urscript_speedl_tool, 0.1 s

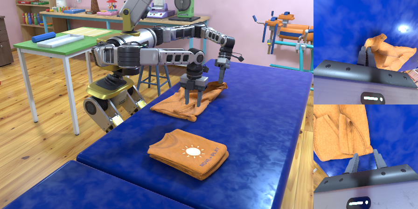R 152 538 1143, 0 100 0, 88 0 -47, 44. L 336 555 1447, -16 94 -31, -42 -35 -84, 4. Base. Camera 615, -1 43 90, 100 1 0

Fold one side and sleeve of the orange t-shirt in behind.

speedl(in_tool([-0.019, 0.010, 0.063, 0.00, 0.00, 0.00]), a=5) # right
rq_move(154) # right
speedl(in_tool([0.000, 0.000, 0.000, 0.00, 0.00, 0.00]), a=5) # left
rq_move(243) # left
set_base([0.000, 0.000, 0.00])
